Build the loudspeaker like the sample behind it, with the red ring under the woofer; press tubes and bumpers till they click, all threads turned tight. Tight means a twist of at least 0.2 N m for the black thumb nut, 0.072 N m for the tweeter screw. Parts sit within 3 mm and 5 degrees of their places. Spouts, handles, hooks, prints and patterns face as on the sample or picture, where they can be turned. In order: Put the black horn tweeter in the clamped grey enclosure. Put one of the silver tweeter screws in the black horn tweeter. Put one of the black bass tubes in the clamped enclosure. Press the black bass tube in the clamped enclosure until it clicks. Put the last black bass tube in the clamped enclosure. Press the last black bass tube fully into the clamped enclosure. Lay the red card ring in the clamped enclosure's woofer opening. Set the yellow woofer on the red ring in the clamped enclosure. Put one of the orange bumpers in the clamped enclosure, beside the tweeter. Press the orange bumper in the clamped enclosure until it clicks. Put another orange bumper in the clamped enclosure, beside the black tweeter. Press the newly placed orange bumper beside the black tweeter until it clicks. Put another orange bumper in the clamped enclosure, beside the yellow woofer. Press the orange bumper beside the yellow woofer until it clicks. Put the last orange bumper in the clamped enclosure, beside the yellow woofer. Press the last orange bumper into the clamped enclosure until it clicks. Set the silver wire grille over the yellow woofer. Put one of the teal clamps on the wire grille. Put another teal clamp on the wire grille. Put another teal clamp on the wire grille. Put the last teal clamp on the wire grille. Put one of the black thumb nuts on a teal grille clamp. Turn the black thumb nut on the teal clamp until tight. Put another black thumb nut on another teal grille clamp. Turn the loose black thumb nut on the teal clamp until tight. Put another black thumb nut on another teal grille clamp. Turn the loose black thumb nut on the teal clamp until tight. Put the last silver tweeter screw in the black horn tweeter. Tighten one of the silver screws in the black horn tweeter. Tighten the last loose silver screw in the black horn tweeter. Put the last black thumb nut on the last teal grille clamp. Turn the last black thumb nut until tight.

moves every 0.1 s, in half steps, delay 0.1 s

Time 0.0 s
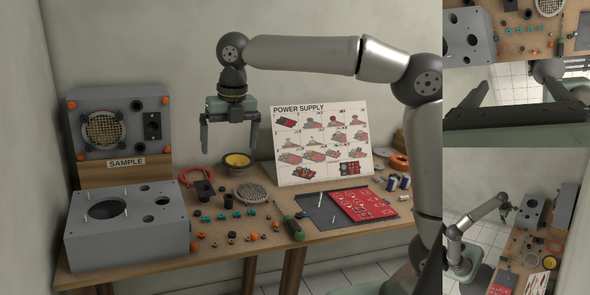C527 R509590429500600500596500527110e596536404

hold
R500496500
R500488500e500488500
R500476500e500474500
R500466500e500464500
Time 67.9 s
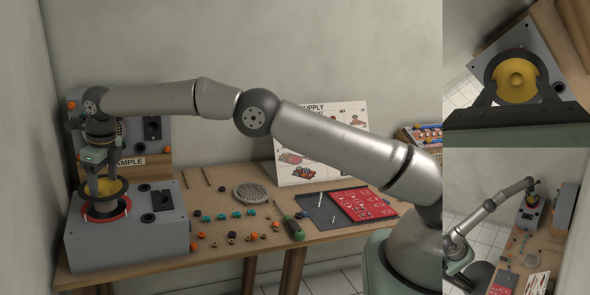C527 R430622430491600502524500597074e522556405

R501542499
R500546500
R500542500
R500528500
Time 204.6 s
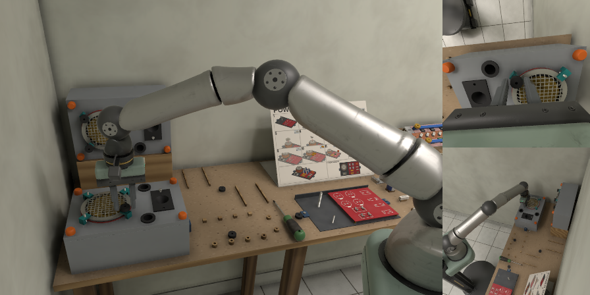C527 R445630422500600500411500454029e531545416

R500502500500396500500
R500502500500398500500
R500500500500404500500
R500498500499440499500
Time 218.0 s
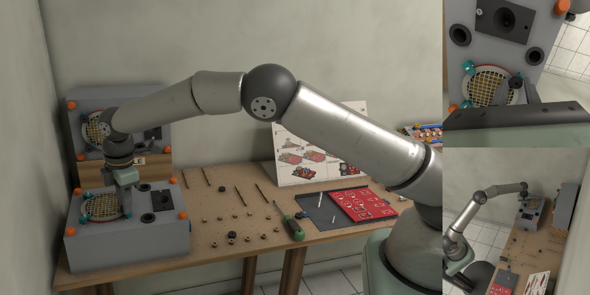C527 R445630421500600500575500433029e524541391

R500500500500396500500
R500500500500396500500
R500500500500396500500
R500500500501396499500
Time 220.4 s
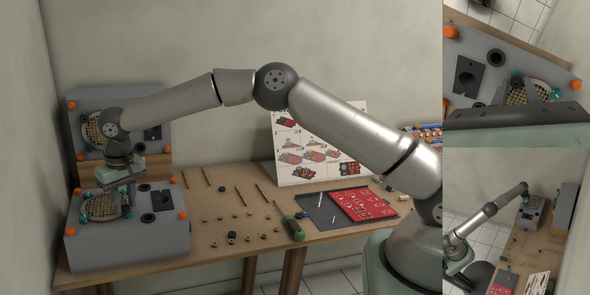C527 R445631422500600500444500417029e532547418

R500498500500404500500
R500500500500442500500
R500502500500480500500
hold
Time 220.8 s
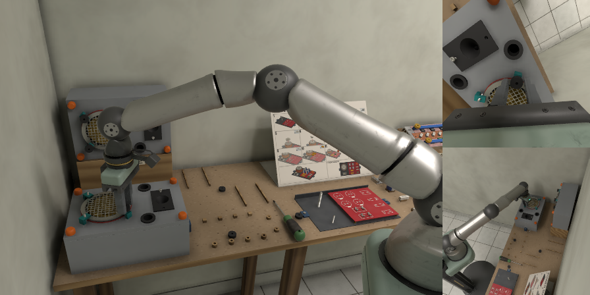C527 R445630422500600500487500401029e532548420

R500500500
R500500500500502500470
hold
hold
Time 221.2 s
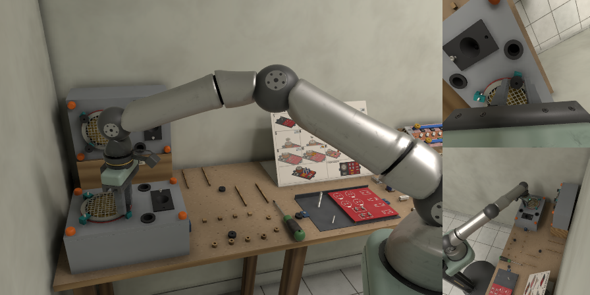C527 R445631421500600500487500401023e532548420

hold
R500500500500506500500
R500500500500544500500
R500500500500586500500e499494493
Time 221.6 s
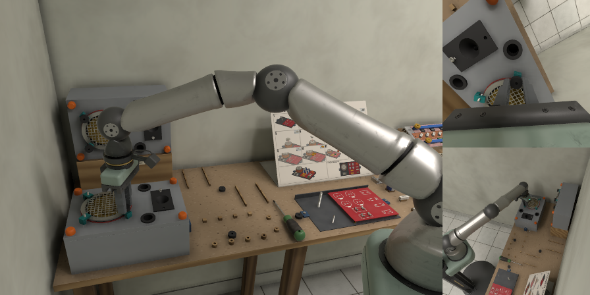C527 R445631421500600500472500404023e532547419

R500500500500602500500
R500500500500604500500
R500500500500604500500
R500500500500604500500
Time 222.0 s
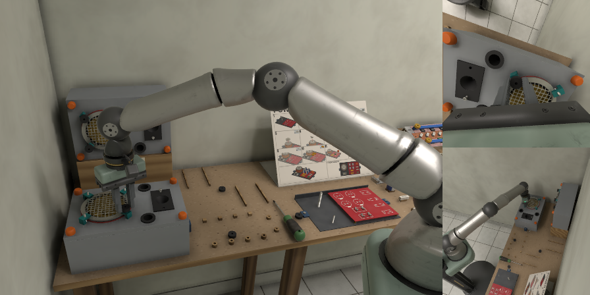C527 R445631421500600500417500444023e531546417

R500500500500604500500
R500500500500604500500
R500500500500604500500
R500500500501604499500
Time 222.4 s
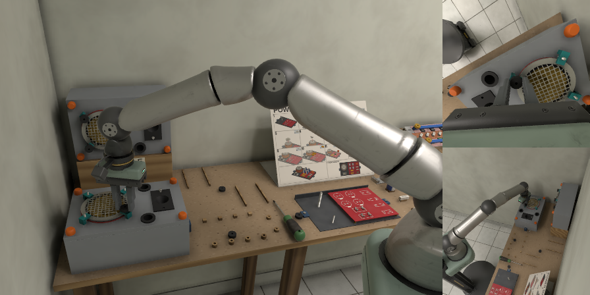C527 R445631421500600499405500531023e530543412

R500500500501604499500
R500500500500604500500
R500500500500604500500
R500500500500604500500
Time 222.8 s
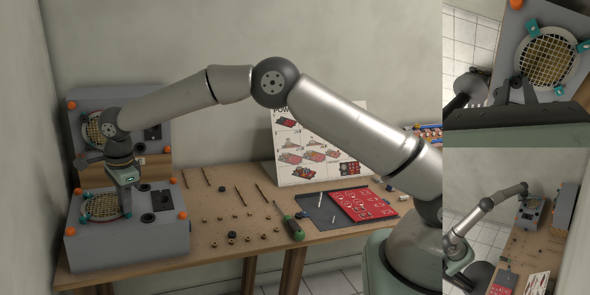C527 R445631421500600500456500590023e529541407

R500500500500604500500
R500500500500604500500
R500500500500604500500
R500500500500604500500
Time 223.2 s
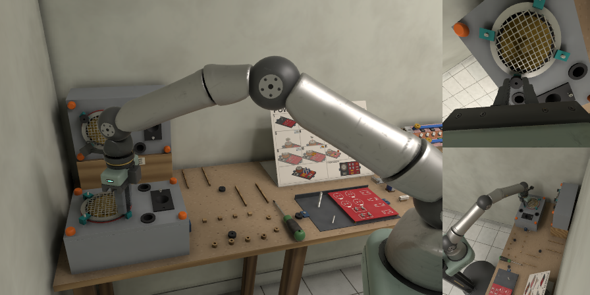C527 R445631421500600500535500594023e528540402

R500500500501604499500
R500500500501604499500
R500500500500604500500e496500484
R500500500500604500500
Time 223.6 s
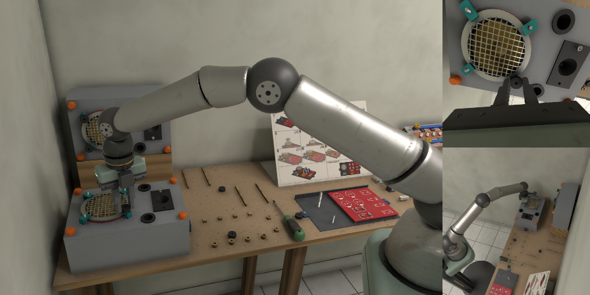C527 R445631421500600500592500539023e526540398

R501500501500604500500
R500500500500604500500
R500500500500604500500
R500500500500604500500
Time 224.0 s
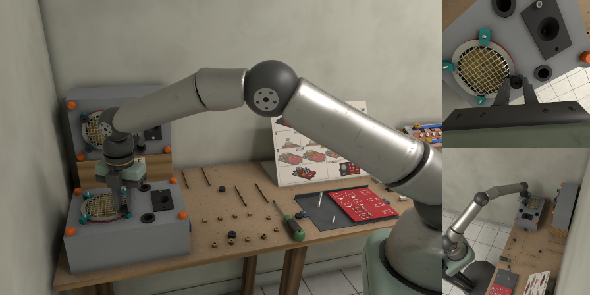C527 R445631421500600500595500470023e525540394

R500500500501604499500
R500500500501604499500
R500500500500604500500
R500500500500604500500
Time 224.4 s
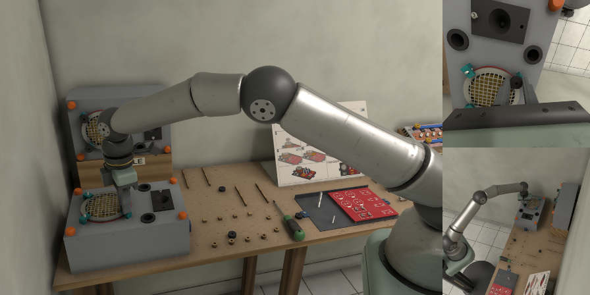C527 R445631421500600500535500406023e523542388

R500500500500604500500
R500500500500598500510
R500500500500560500507
hold
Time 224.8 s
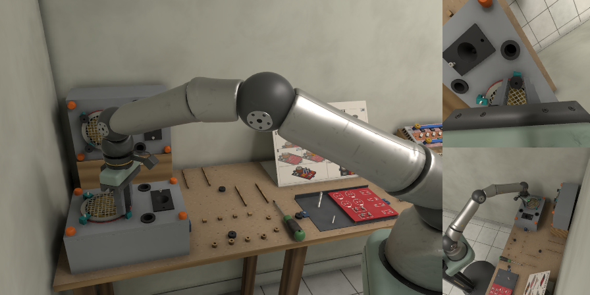C527 R445631421500600500470500405029e522544384

R501500501500502500500
R501500501500492500500
R500500500500454500500
R500502500500416500500
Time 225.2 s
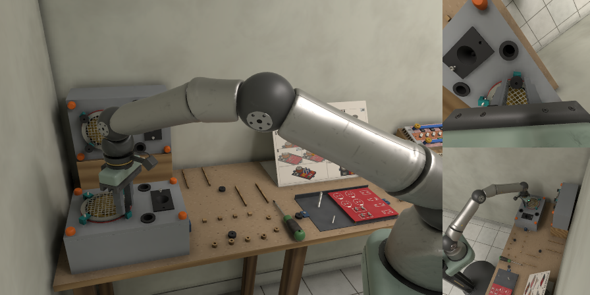C527 R445631422500600500476500403030e522544384

R500500500500398500500
R500500500500394500500
R500500500500396500500
R500500500500396500500
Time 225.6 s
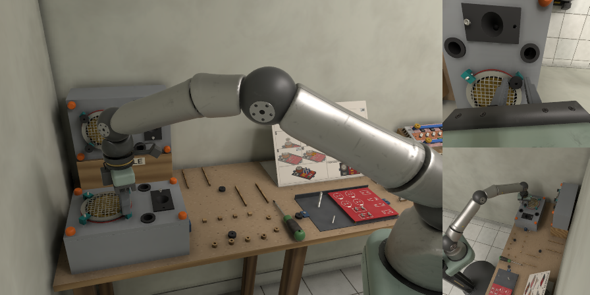C527 R445631422500600500560500420030e524542389

R500500500500394500500
R500500500500394500500
R500500500500396500500
R500500500500396500500
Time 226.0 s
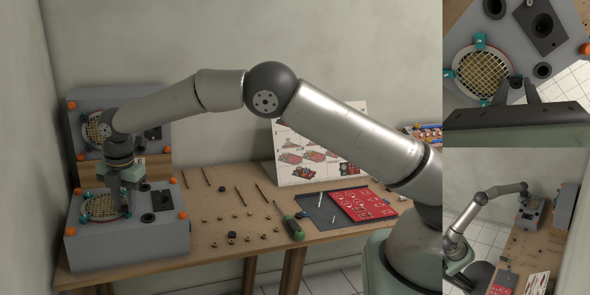C527 R445631422500600501598500479030e525541393

R500500500499394499500
R500500500499394499500
R500500500500396500500
R500500500500396500500
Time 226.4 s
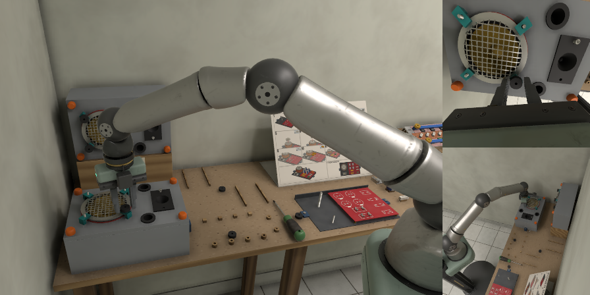C527 R445631421500600500576500565030e527540399

R500500500500396500500
R499500501500402500500
R500500500500440500500
hold
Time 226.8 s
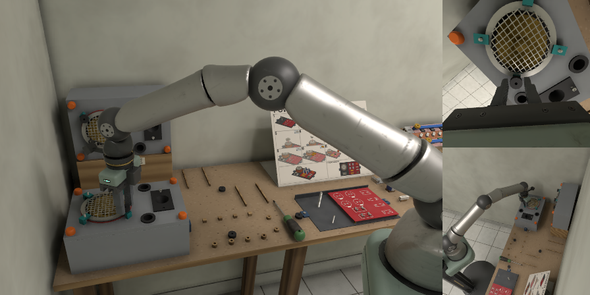C527 R445631422500600500523500597030e528541402

R500500500500498500500
hold
R500500500500500500470
hold
hold
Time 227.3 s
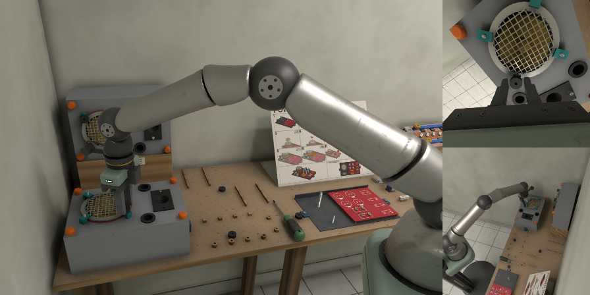C527 R445631421500600500519500598023e528541403

hold
R500500500500508500500
R500500500500540500500
R500500500500574500500e497498491
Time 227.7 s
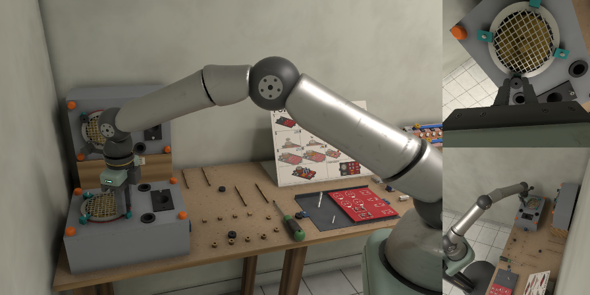C527 R445631421500600500526500597023e527540402

R500500500500590500500
R500500500500594500500
R500500500500594500500
R500500500500592500500
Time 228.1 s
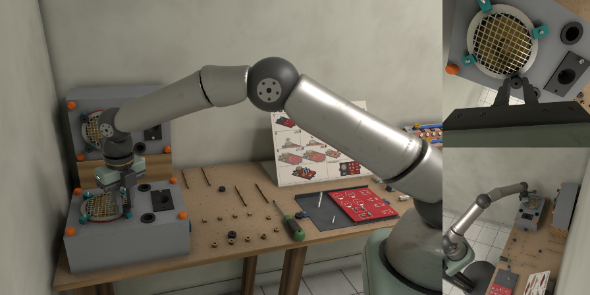C527 R445631421500600500576500565023e527540400

R500498500500592500500
R500498500500594500500
R500498500500594500500
R500498500500594500500
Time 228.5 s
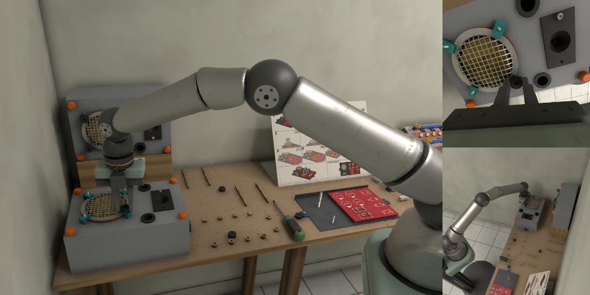C527 R445631421500600500600500500023e525541395

R500498500500594500500
R500498500501590501500
R500498500501556501500
R500498500500522500500
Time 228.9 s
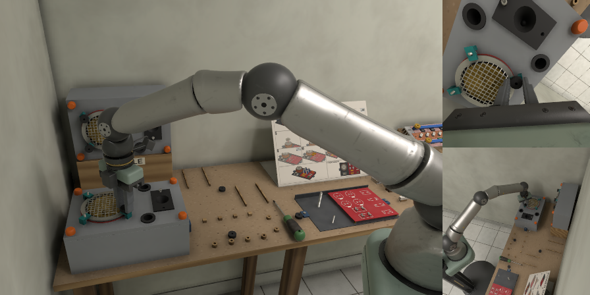C527 R445631421500600500574500433024e524541391

hold
hold
hold
hold
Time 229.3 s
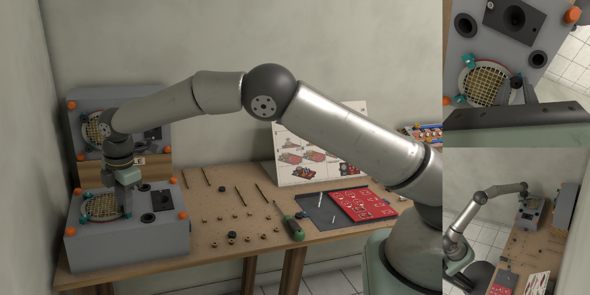C527 R445631421500600500571500430023e524541390

R501498501
R501496501
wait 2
R501496501500524500500
R501496501500546500500
R500496500500534500500
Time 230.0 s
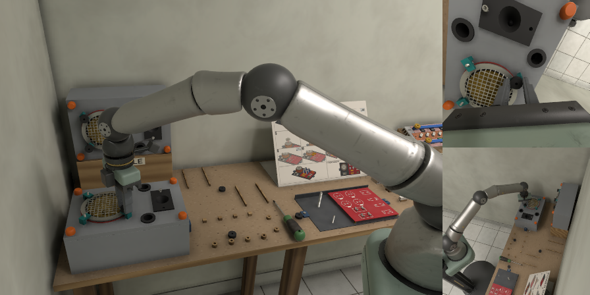C527 R445631422500600500559500419024e524541390

R500496500500514500500
hold
hold
R500496500500526500500
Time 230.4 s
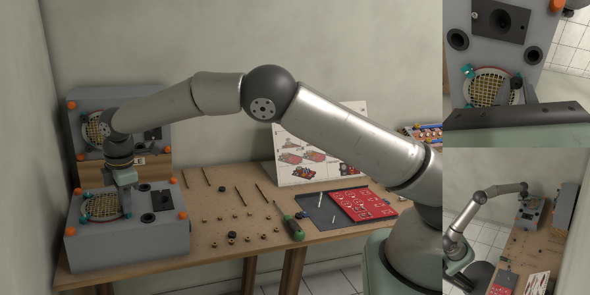C527 R445631422500600500554500416024e524541389

R500496500500550500500
R500498500500558500500
R499498501500552500500
R499498501500532500500
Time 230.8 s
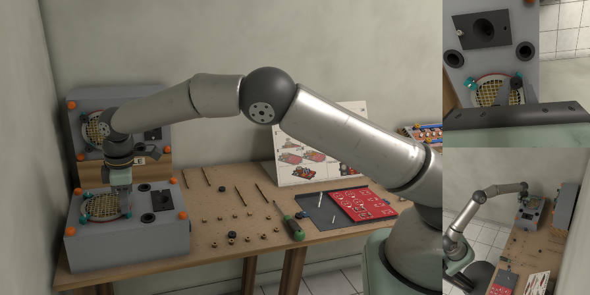C527 R445631421500600500522500403023e523542388

hold
hold
R500498500501504501510
hold
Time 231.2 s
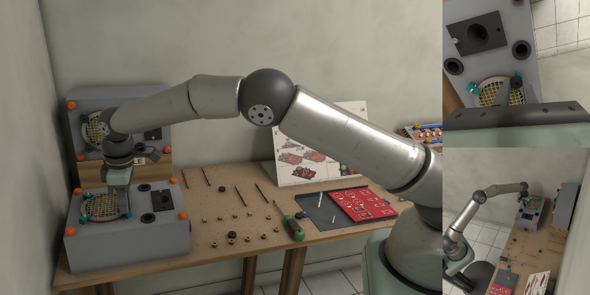C527 R445631421500600500513500401024e523542387

hold
hold
R500500500
R503488500501498499500
R507476502501494499500
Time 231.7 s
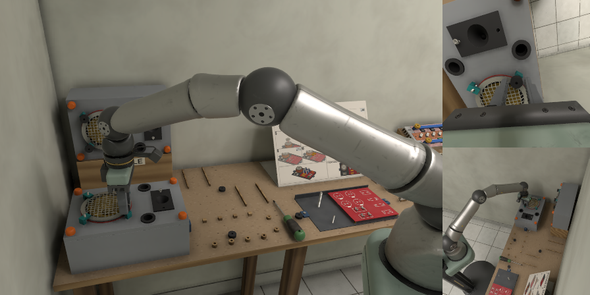C527 R445630422500600500513500401032e523541386

R517470503500482500500
R529472508500470500500
R548476513501464499500
R565482516501464499500
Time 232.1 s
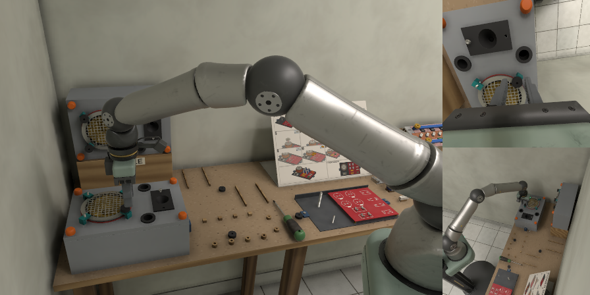C527 R450624423500600501529501404032e528533386

R579492520501464499500
R587502523501462499500
R594512525501462499500
R601520526501464499500
